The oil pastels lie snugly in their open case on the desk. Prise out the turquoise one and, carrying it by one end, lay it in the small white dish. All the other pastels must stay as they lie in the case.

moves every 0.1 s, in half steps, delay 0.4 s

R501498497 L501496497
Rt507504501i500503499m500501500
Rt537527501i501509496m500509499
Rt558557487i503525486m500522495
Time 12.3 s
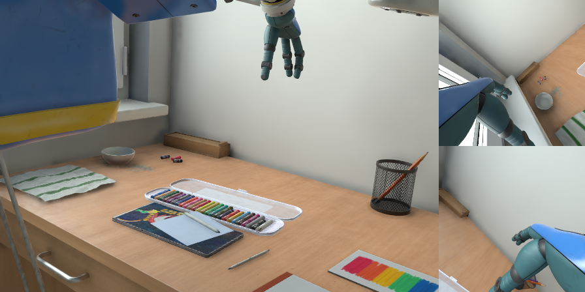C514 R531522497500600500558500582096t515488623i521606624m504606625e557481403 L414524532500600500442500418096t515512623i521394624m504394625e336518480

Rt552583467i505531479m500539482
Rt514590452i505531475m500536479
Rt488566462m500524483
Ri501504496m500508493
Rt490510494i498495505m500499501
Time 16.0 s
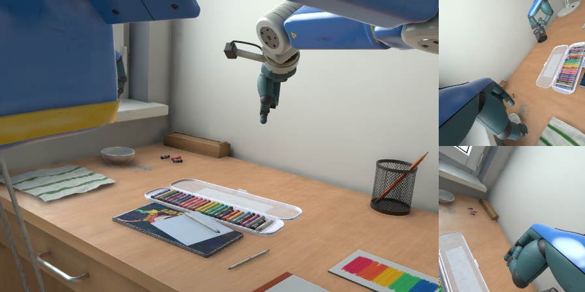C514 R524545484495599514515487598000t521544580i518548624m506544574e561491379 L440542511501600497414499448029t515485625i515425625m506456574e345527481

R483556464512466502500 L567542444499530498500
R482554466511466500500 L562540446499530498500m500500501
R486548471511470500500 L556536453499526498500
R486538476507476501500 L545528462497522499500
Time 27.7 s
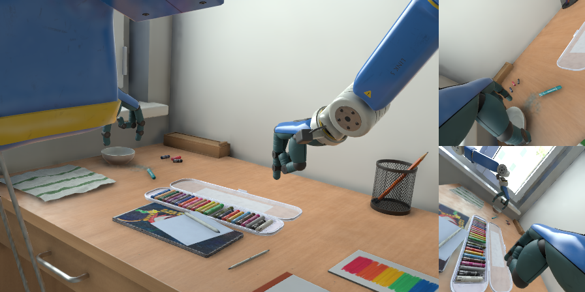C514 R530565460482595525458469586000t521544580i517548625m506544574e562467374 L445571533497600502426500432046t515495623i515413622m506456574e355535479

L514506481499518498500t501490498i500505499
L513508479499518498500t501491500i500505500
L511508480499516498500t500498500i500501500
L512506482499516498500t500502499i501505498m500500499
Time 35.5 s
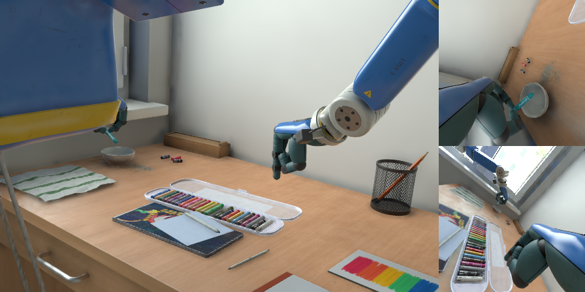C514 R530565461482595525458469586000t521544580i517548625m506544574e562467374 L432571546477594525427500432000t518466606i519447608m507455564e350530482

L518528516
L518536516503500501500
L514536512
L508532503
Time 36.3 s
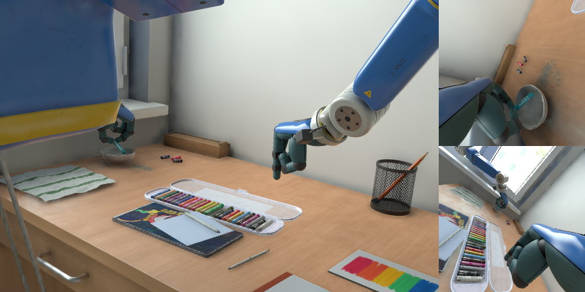C514 R530565461482595525458469586000t521544580i517548625m506544574e562467374 L436579550476594526427500432000t518466606i519447608m507455564e355533482

hold
Lt499499499
hold
hold
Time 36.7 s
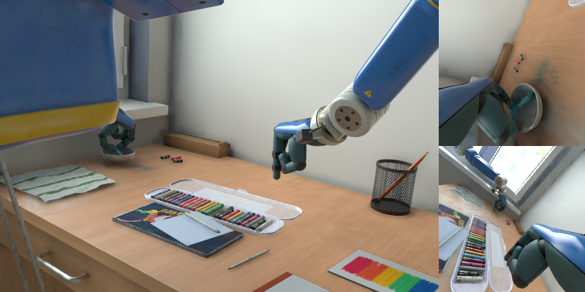C514 R530565460482595525458469586000t521544580i517548625m506544574e562467374 L436583550476594526427500432000t518466606i519447608m507455564e357535482

Lt500499500i500502499
Lt501500500i500501500
Lt501502500i500498500
Lt501504500i500496500
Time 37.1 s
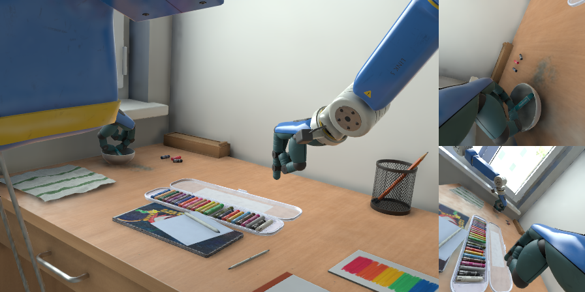C514 R530565460482595525458469586000t521544580i517548625m506544574e562467374 L436583550476594526427500432000t517466606i519447608m507455564e357535481

Lt500506499i499490499m500501503
Lt500505500m500501506
Lt499500500i499495500m500501507
Lt500497500m500500506
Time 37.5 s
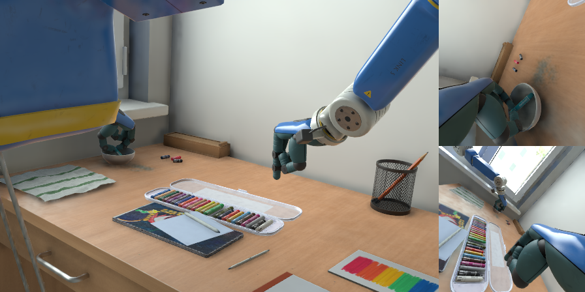C514 R530565460482595525458469586000t521544580i517548625m506544574e562467374 L436583550476594526427500432001t518467607i519446608m507455564e357535481

Lt500497500m499500505
L500496500
L500492500
L499486498m500500501
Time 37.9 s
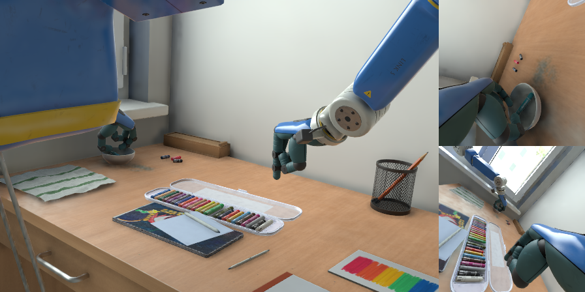C514 R530565460482595525458469586000t521544580i517548625m506544574e562467374 L436583550476594526427500432009t518471606i518437608m507457570e357535481

L497474497
L493460494
L489444489
L479430481
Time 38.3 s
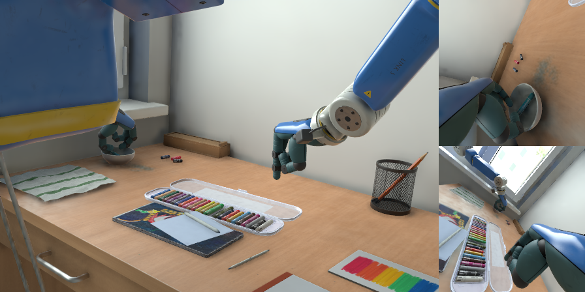C514 R530565461482595525458469586000t521544580i517548625m506544574e562467374 L436582550476594526427500432007t518469606i518437608m506457574e357535482

L470428474
L465440467
L467454468
L472466475
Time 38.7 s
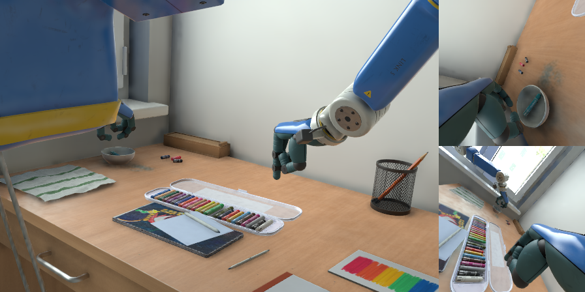C514 R530565461482595525458469586000t521544580i517548625m506544574e562467374 L435575549477594526427500432007t518469606i518437608m506457574e355533482

L482480482
hold
hold
hold
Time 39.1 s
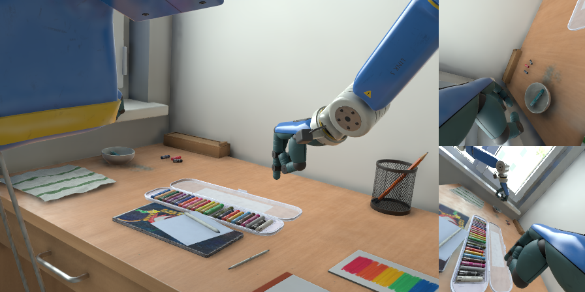C514 R530565460482595525458469586000t521544580i517548625m506544574e562467374 L428563543477594526427501432007t518469606i518437608m506457574e346527481

hold
hold
hold
hold
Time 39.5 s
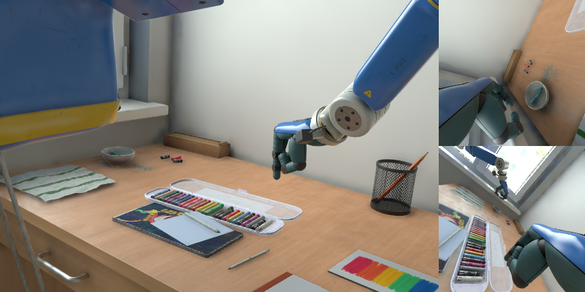C514 R530565461482595525458469586000t521544580i517548625m506544574e562467374 L427562542477594526427500432007t518469606i518437608m506457574e344527480

hold
hold
hold
hold
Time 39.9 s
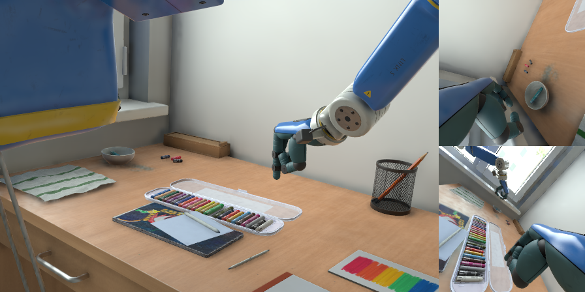C514 R530565461482595525458469586000t521544580i517548625m506544574e562467374 L427562541476594526427500432007t518469606i518437608m506457574e345527480

hold
hold
hold
hold
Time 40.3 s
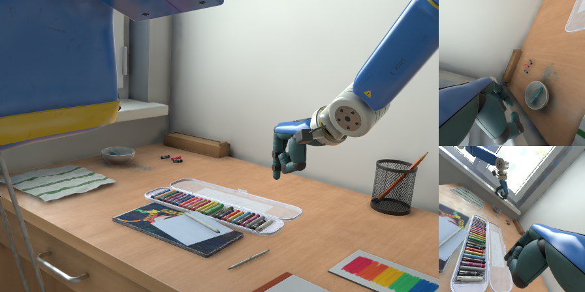C514 R530565461482595525458469586000t521544580i517548625m506544574e562467374 L427562542476594526427500432007t518469606i518437608m506457574e345527480

done
